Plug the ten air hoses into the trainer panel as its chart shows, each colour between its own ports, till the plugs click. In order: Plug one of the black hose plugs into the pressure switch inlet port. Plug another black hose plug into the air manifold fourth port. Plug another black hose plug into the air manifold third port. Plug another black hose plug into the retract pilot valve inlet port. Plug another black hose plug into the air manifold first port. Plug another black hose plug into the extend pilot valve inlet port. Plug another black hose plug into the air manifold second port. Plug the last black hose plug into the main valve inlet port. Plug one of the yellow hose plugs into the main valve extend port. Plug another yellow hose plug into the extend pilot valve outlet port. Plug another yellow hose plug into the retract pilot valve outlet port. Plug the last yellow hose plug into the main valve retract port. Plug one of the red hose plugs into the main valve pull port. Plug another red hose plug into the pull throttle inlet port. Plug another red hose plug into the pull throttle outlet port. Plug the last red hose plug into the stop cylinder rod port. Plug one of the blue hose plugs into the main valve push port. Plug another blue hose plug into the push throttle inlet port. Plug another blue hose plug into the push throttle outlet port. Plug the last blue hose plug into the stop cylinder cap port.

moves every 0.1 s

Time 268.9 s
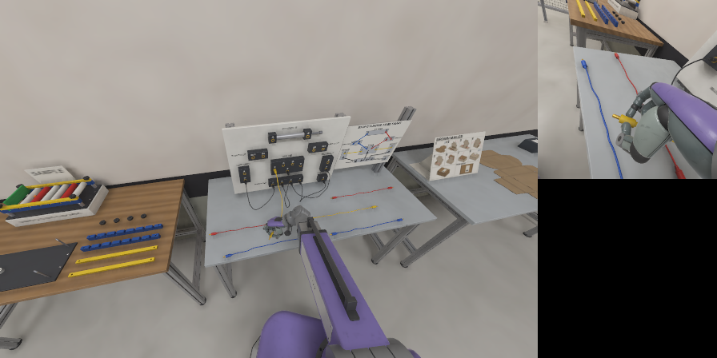C545 R500716367486596477416501554000t518536604i520558604m507533570r492529565l483531557e535661343

R491484516500521501500
R490485516500521501500
R491486516500521501500
R491485516500520501500
R490485517500521501500
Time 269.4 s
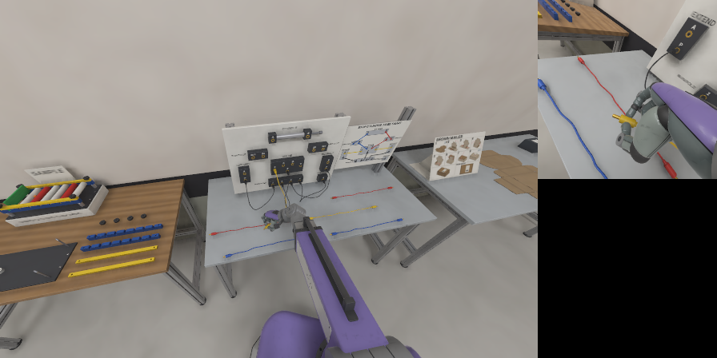C545 R495709376478596483440500580000t518536604i520558604m507533570r492529565l483531557e530655341

R490486517500521501500
R490487517500521501500
R491486517500521502500
R490486517500520502500
R490487516500520501500
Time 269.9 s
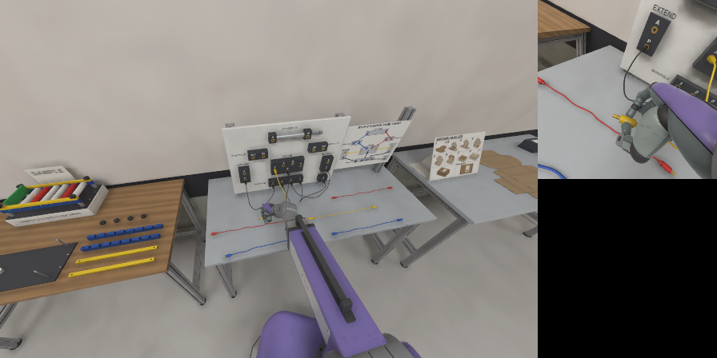C545 R490703385471595491471501596000t518536604i520558604m507533570r492529565l483531557e523650340

R489487517501521501500
R490487517501521501500
R490487517501521501500
R489487517500521501500
R489487517501521502500
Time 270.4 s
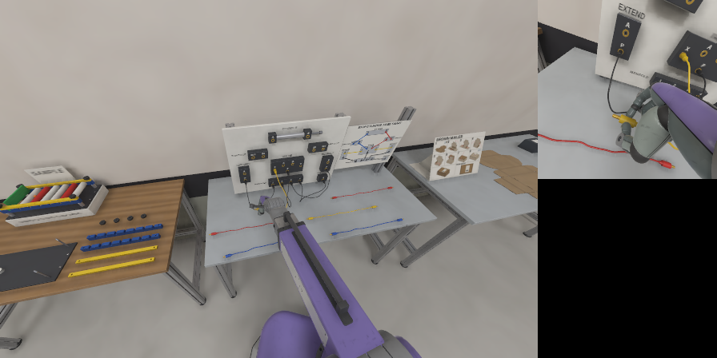C545 R484697394468595502506500600000t518536604i520558604m507533570r492529565l483531557e512646342

R489487517501521502500
R489487517501521501500
R489487518501521501500
R489488518501521501500
R489488518501521501500
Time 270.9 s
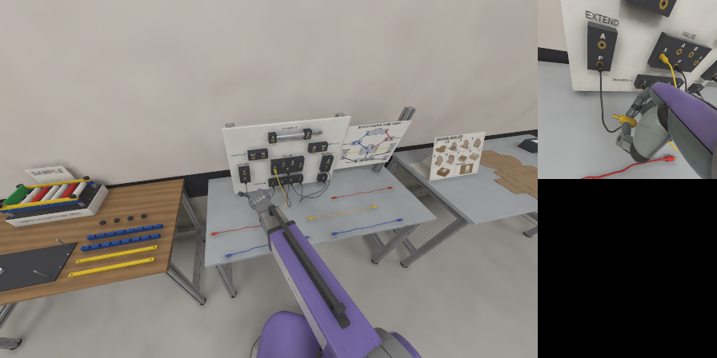C545 R479691403469594514540499592000t518536604i520558604m507533570r492529565l483531557e498642346

R489488517501521501500
R489488517501521501500
R489488518501521501500
R489488519501520501500
R489488519501520501500
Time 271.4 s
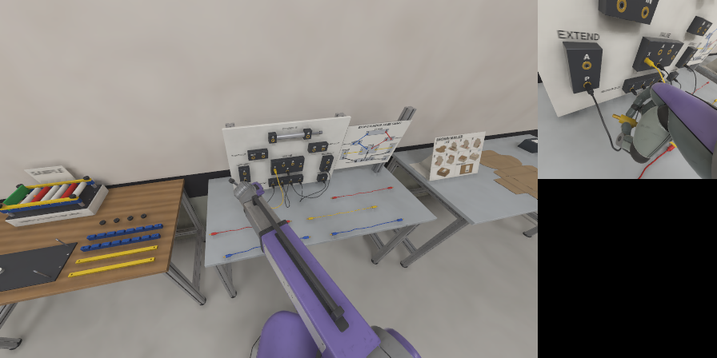C545 R473686413474593526569499572000t518536604i520558604m507533570r492529565l483531557e484638355

R489489518501520501500
R489489518501521501500
R489490519501521501500
R489491520502521500500
R490492521502520500500
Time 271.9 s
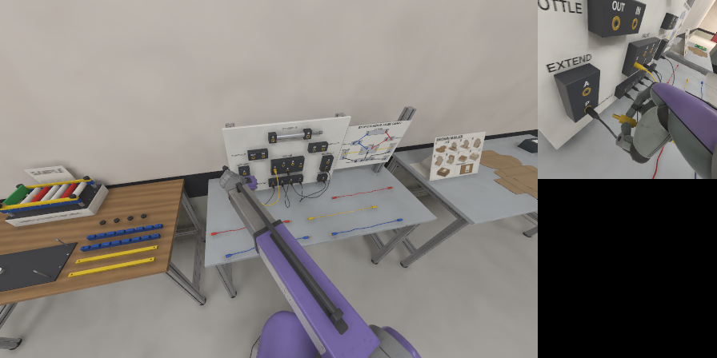C545 R468681423484592535590499544000t518536604i520558604m507533570r492529565l483531557e468635367

R491494520501519500500
R493497518501517500500
R495499517501513500500
R496501516501508500500
R498501513500504500500
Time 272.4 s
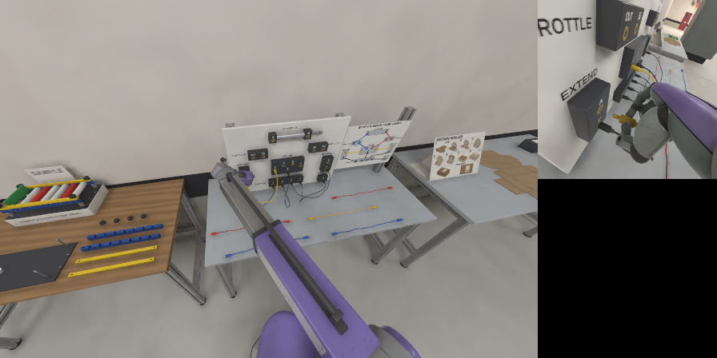C545 R465681432492592539597499522000t518536604i520558604m507533570r492529565l483531557e457634381

R500500506500502500500
R501499501
hold
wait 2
R499498502500502502500
R498497505500505503500
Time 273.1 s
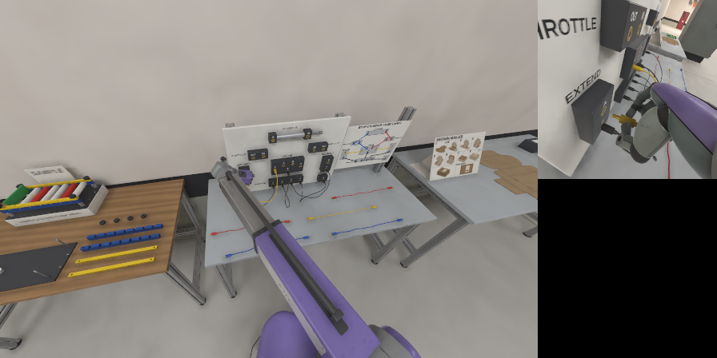C545 R465681433492592539598499520000t518536604i520558604m507533570r492529565l483531557e456635383

R498497507500504503500
R499498506
R499499505
R500499504
R500499503
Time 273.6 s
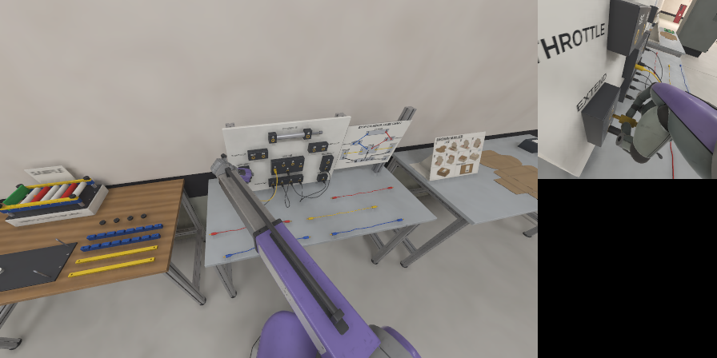C545 R464681437491591540599502517000t518536604i520558604m507533570r492529565l483531557e455634387

R500499503
R500499502
R500499502
hold
hold
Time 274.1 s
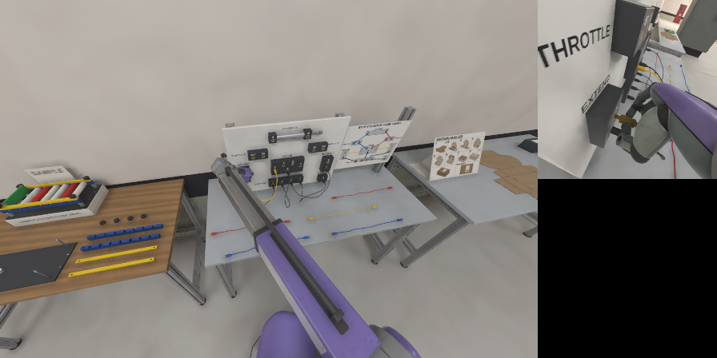C545 R463681438491591540599502517000t518536604i520558604m507533570r492529565l483531557e454634389

hold
R500498501t502513492i502487492
Rt502515490i502485490r500500498
R500499503t502516489i503484489
R500499504
R499499505
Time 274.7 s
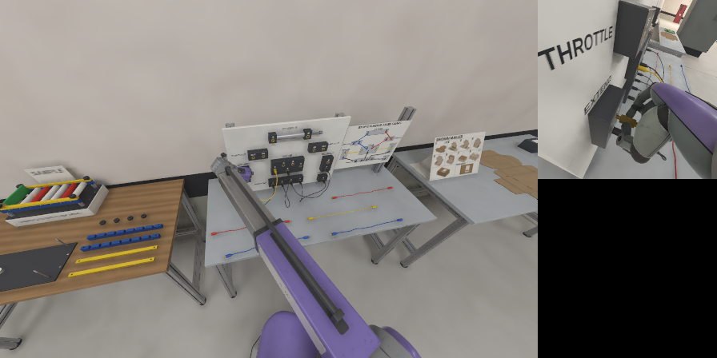C545 R463681439491591540599502517000t518536604i519558604m507533570r492529564l483531557e454634390

R499499505
R499500506
R499500507
R499500508
R499500508
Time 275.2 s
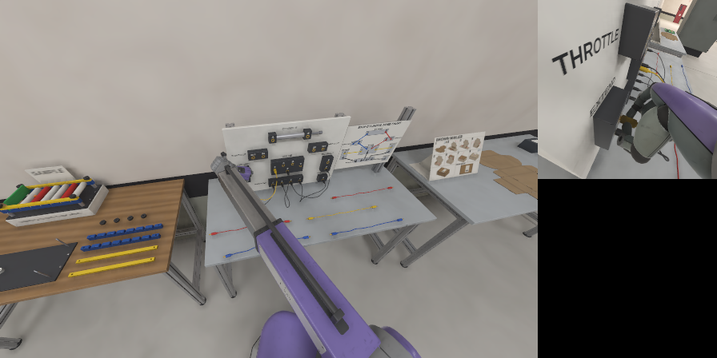C545 R463681441492591540599502517000t517536604i519558604m507533570r492529564l483531557e453634392

R499500506
hold
hold
hold
R500500501
R501499498
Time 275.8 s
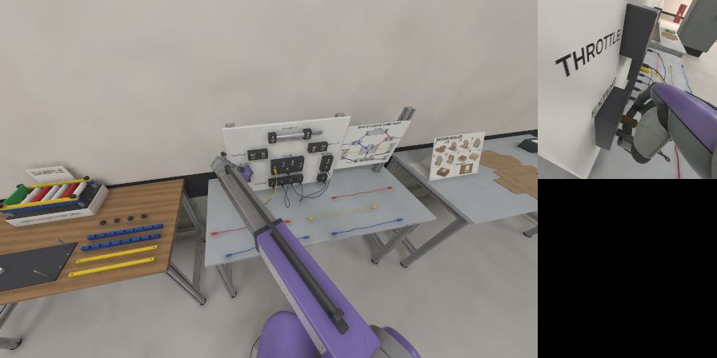C545 R463681441491591540599502517000t517536604i519558604m507533570r492529564l483531557e453634392

R502499497499500500500
R502499496
hold
hold
hold
R501499498t501509495i501492496r500500499
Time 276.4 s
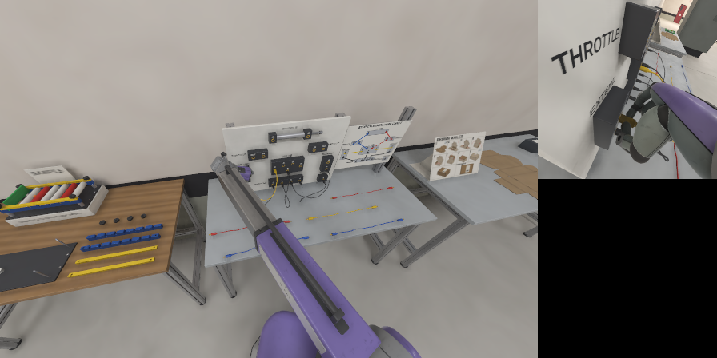C545 R463681440491592539599502517000t518536605i519558604m507533570r492529564l483531557e454634390

R501499499t500501500i500501500r500500501
R501499500t500499500r499500500
Rr500500499
R501499500t500499500i500500499r500500499
Rt500498500i500501500
R501498500t500494501i499504501m500500501r500500501l500500501
R501497499t500491499i499509501m500502505r500501505l499501504
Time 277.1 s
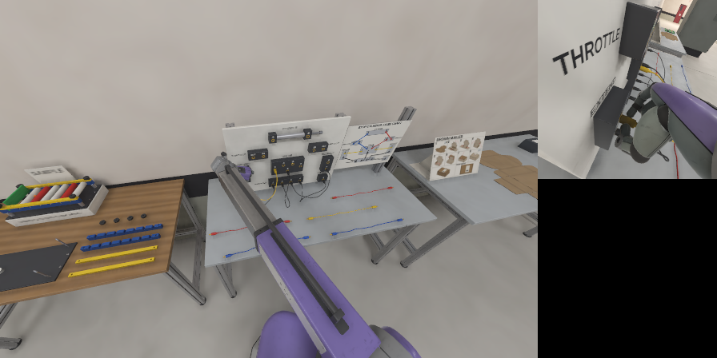C545 R463681440492592539599502517000t518532605i519561604m507533570r492528565l483531557e454634391

R501494496t499492499i498509501m500502510r500501506l500500506
R502490492t499497499m500500510l500500509
R503484487i500502500m500502509r499502508l500501507
R505480482m500502504
R507478473i500499500m500501503r499501503
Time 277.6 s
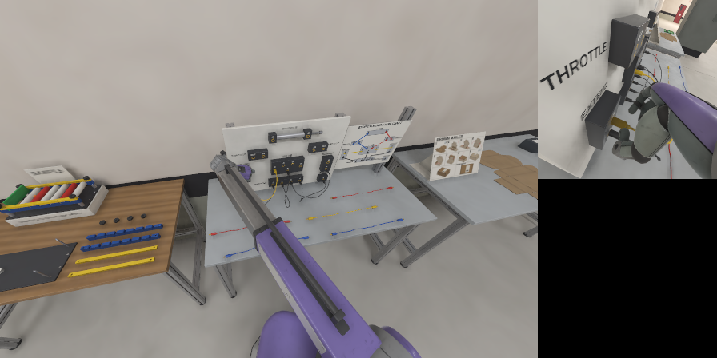C545 R464676436491592539599502517012t517526604i518570605m507535583r492531575l482532567e455629387

R508479465m500501503r500501502l500500502
R508483463l500500502
R507488467m499501502
R506494480r500500501l500500503
R503497492
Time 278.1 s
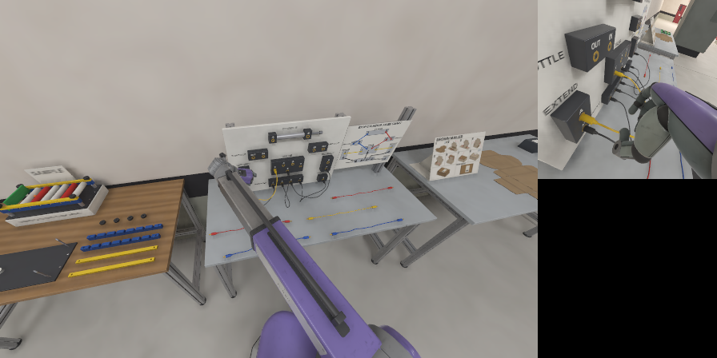C545 R467669421491591540599502517012t517526604i517569605m506536586r491532578l482532569e459623373

Rm500500501
hold
hold
R508500491500501500500
R517501484500502500500
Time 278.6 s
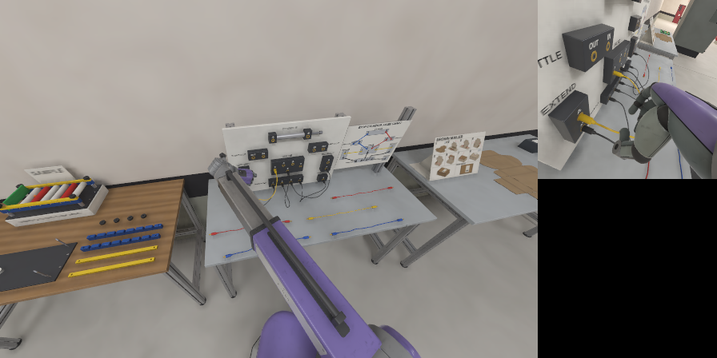C545 R468669421492592539599502516012t517526604i517569605m506536587r491532578l482532571e460623372

R532505482501506500500
R544509486501511500500
R553513490500514500500
R556515492500515500500
R558516493500515499500
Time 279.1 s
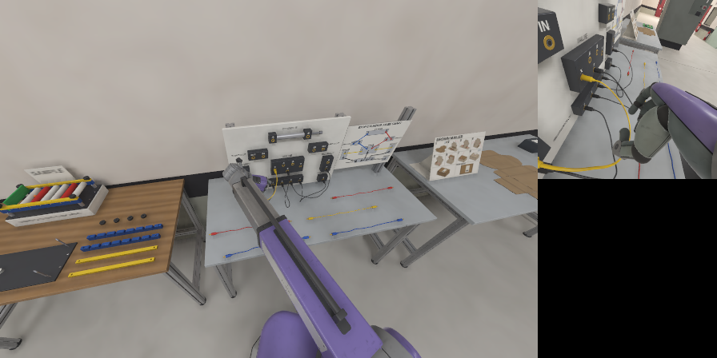C545 R489674414498591541600502499012t517526604i517569605m506536587r491532578l482532571e475628368

R559517494500515499500
R558516494501515499500
R557516494501515499500
R557517494500515499500
R558517495500515500500
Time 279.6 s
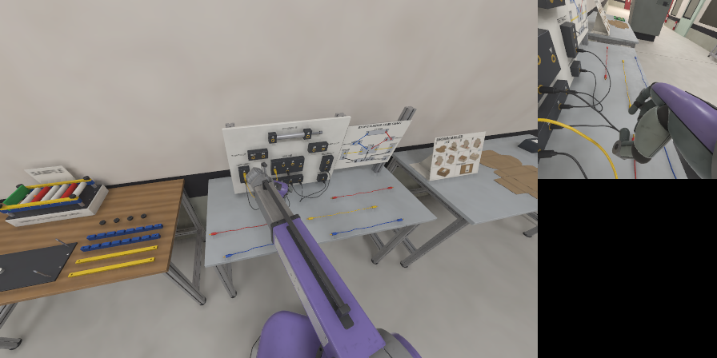C545 R517682412509591541597502475012t517526604i517569605m506536587r491532578l482532571e494636372

R558517495500516500500
R558516495501516499500
R557516496500515499500
R558517495500515499500
R558517495500515499500
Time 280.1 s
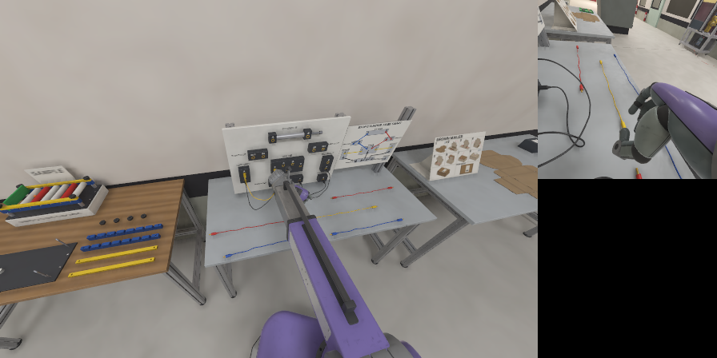C545 R546691410520591538587501451012t517526604i517569605m506536587r491532578l482532571e516643377

R558516495501515499500
R558517496500515499500
R558516496500515499500
R557516496500515499500
R557517495501515499500
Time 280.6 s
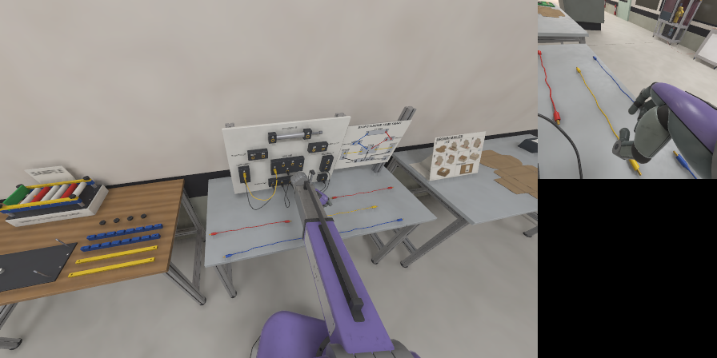C545 R574700408530590532572501430012t517526604i517569605m506536587r491532578l482532571e538651384

R558517496501516499500
R558516496500515499500
R558516496500515499500
R558517495500515499500
R557517496500515499500
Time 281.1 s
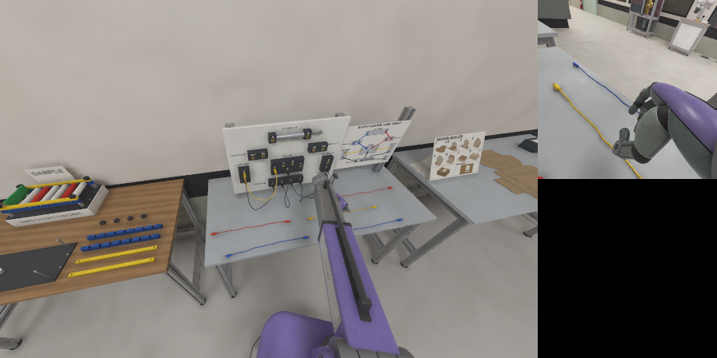C545 R603709406538590523551500414012t517526604i517569605m506536587r491532578l482532571e564659392

R554515496500514499500
R547513497500511499500
R538510497500508499500
R522506497
R509501498
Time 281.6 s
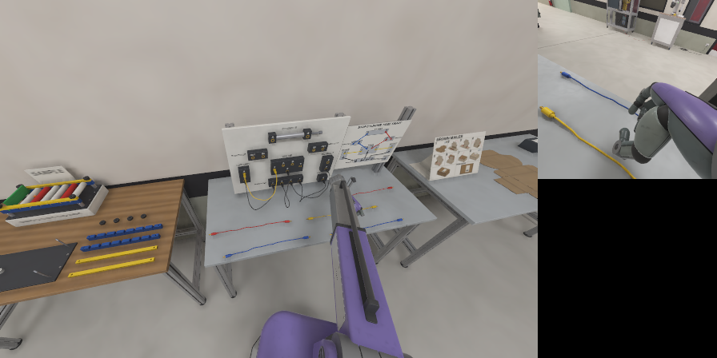C545 R624715404542589516536500407012t517526604i517569605m506536587r491532578l482532571e583665397

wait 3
R500499499
hold
hold
R499499499
hold
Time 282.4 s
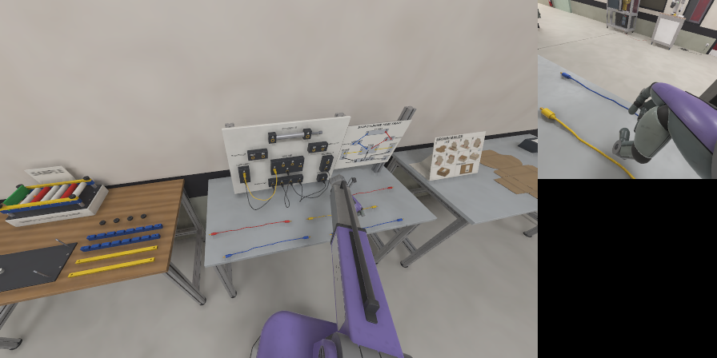C545 R624715404542589516536500407012t517526604i517569605m506536587r491532578l482532571e583665397

hold
hold
hold
B505493500
B514482500
B524470500
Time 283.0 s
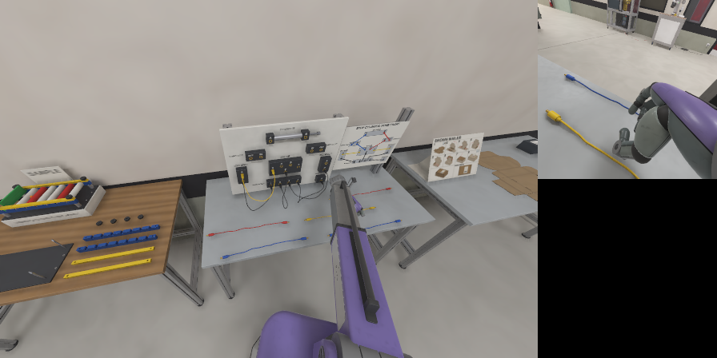C544 R628715403543589517537500407012t517526604i517569605m506536587r491532578l482532571e586665395

B531462500
B534458500
B534457499
B531461499
B524469500
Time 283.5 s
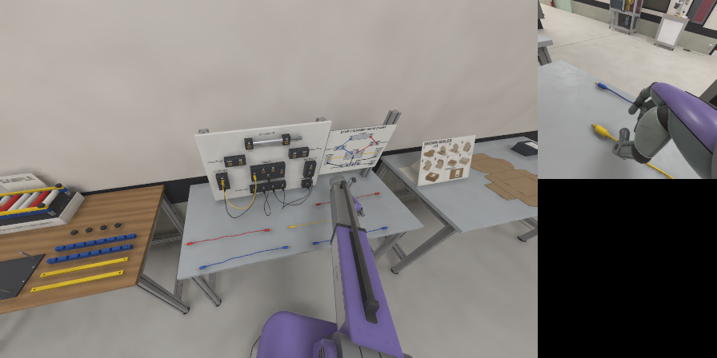C544 R628711399542589516536500407012t517526604i517569605m506536587r491532578l482532571e586661391

B514481500
hold
hold
hold
hold
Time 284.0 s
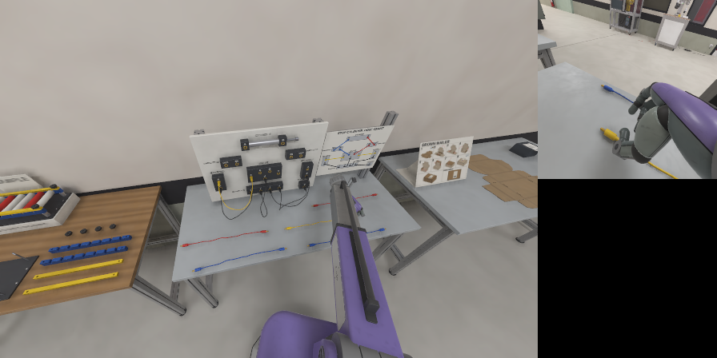C544 R632714403542589516536500407012t517526604i517569605m506536587r491532578l482532571e591664396

hold
hold
hold
R501508500
R502518501
R502526501500499500500
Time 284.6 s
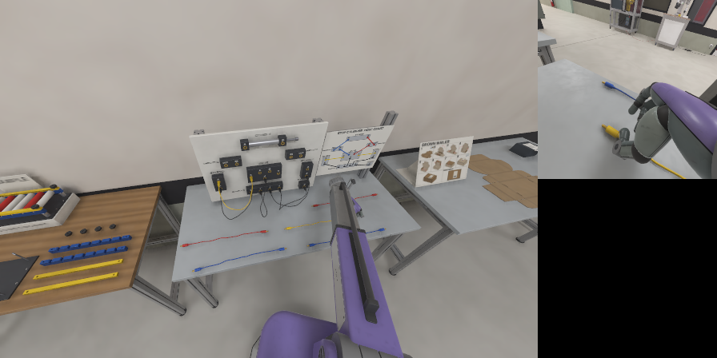C544 R632718404542589516536500407012t517526604i517569605m506536587r491532578l482532571e591667397

R502527501
R501518500
hold
hold
R500499499
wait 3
R501499499
hold
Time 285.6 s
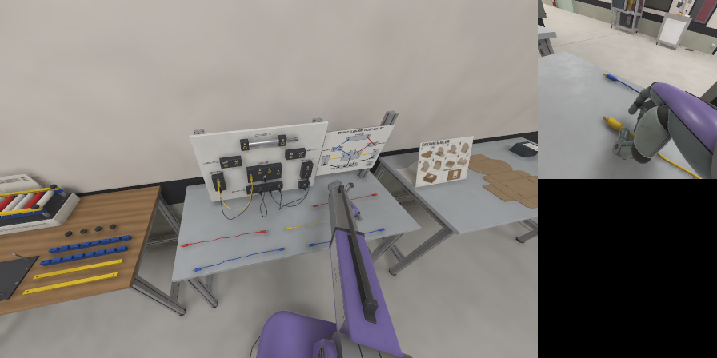C544 R632725404542589517537500407012t517526604i517569605m506536587r491532578l482532571e592674397

hold
hold
R508504502501499500500
R515509505
R514513505
R508513502
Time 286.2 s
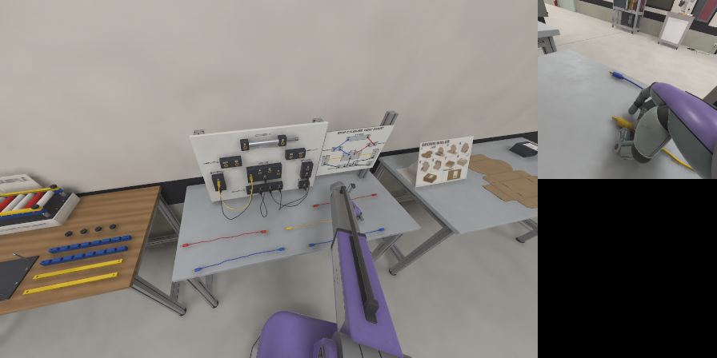C544 R637729406542589517538500408012t517526604i517569605m506536587r491532578l482532571e595677398

R503510500
R501507499
R500505499
R500503499
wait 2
Rt500504500i500497501
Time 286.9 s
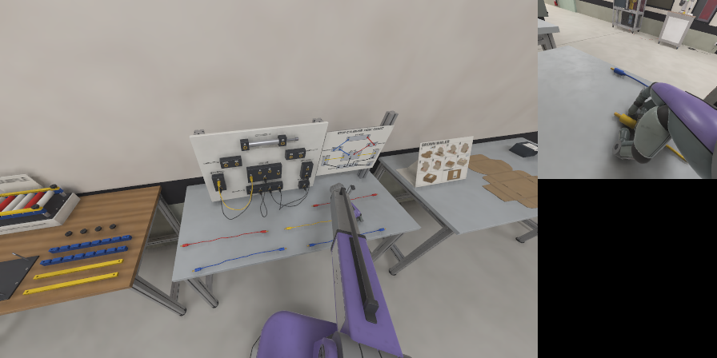C544 R637732406542589518538500408011t517526604i518569605m506536587r491532578l482532571e596680399

Rt500505500i500496500
hold
Rt500503500i500496500
Ri501496500
Rt500502500i501496500
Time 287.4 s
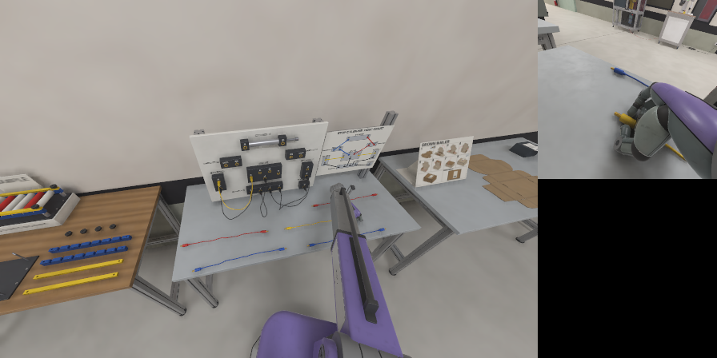C544 R637732406542589518538500408003t518531604i518563604m506536587r491532578l482532571e596680399

Rt500502500i501496500
R500501499t499503500i500496499
Rt499503500i500495499
Rt500500499i500499499l501500500
Rt500504498i501496498m500499497r500499497l501500498
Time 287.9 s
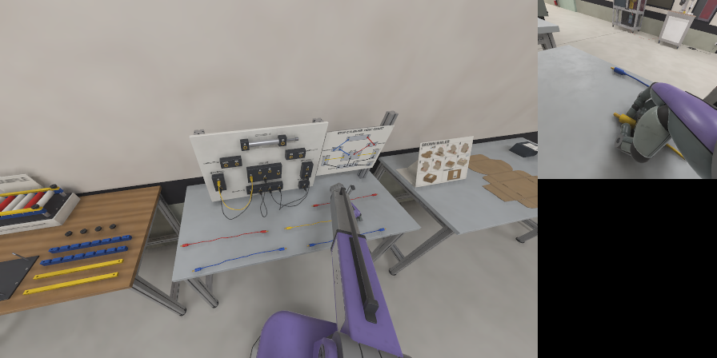C544 R637732406542589518538500408000t518533604i519559604m506536587r491532578l482532571e596680399

Rt500507497i501493496m500498496r500499496l502499496
Rt500508497m500498496r500499496
Rt500508497i502491495m500498496r500499496l502499496
Rm500498496r500499496l501499496
Rm501499496r500499496l501499496
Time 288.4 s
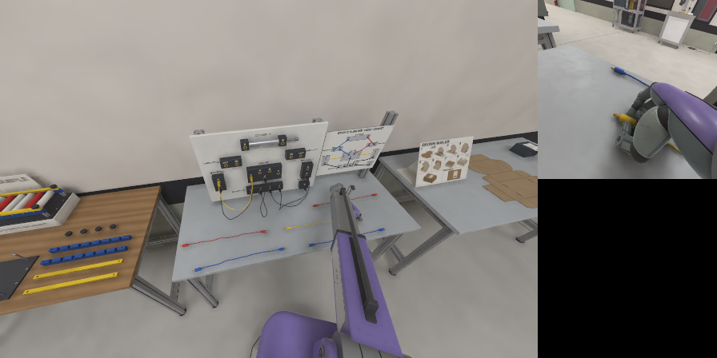C544 R637732406542589518538500408000t518535603i520559604m506533581r492530574l483531565e596680399

Rm501499496r500499496l501499496
R500499499t500507496m500499496r500499496l501500497
R500494499m500499496r500499496l501500497
R500487499500499501500m500499496r500499496
R498477499502495501500t500504497i500493496m500500496r500499496l500501498
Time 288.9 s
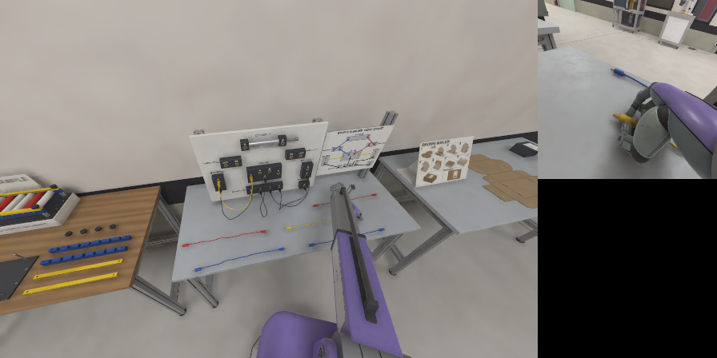C544 R637730406542589518538500408000t518536604i520559604m507532575r492528568l484530559e596678399

R496470499504491501500t500502499i500495498r500500496
R488466501505487502500m500501498
R480466504506484503500
R473468507507482503500m500501500r500501498l500500502
R470471508507481503500
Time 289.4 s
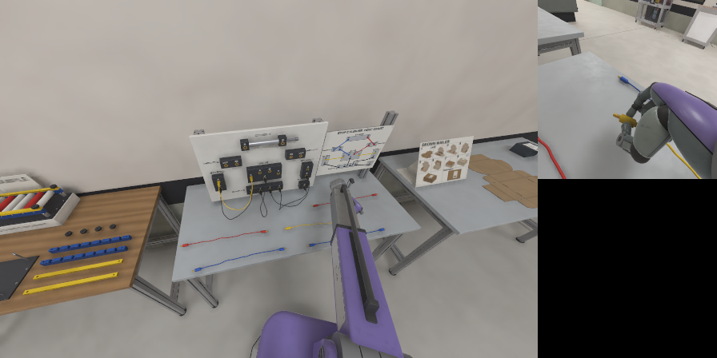C544 R630715408533588533558510419000t518536604i519559605m507533572r492529565l483531557e589663389

R468474509506481504500
R467475509506482505500t501503498i501494497
R467477509506482505500t501504497i501493496l501500500
R467477509506482506500t501503498i501494497m500500499
R467478510505481506500t500504497i501494496r499500498
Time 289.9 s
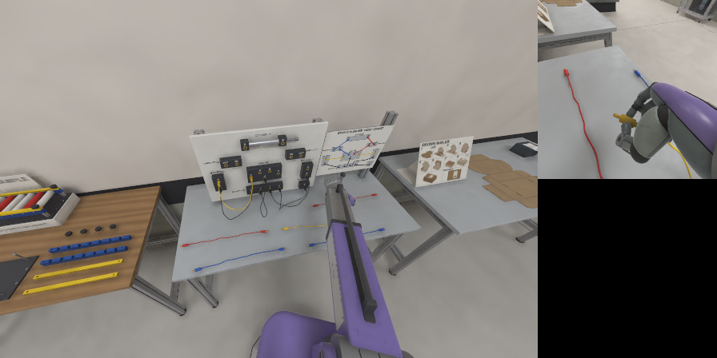C544 R613703414513586549578522441000t518535604i519559605m507533572r492529565l483531558e578651379

R466478511505481506500t500505497i501493496
R466479511505481506500t501506496i502492495m500500499l501500500
R466479511504481507500t501507496i502491495
R466478511504481507500
R466479512503482508500t501507496
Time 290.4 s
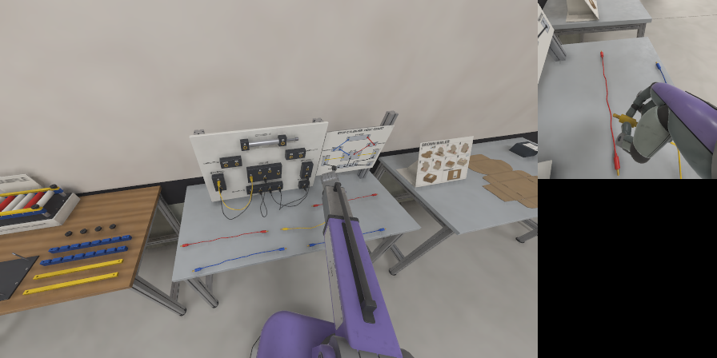C544 R595693420487583555589533470000t518536604i520559604m507533570r492529564l483530557e571640373

R467480512503482508500l500501500
R467480513502481508500r500500498
R467480514502481508500
R467480516501481508500
R467482518501481508500
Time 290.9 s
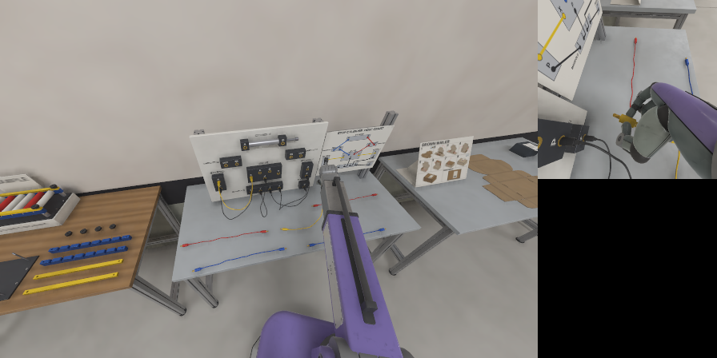C544 R579684426463578550590544497000t518536604i519559604m507533570r492529564l482531557e568631374

R469483520500482508500
R475488523500484507500
R482493524500486506500
R490498522500490504500
R495501519500494503500
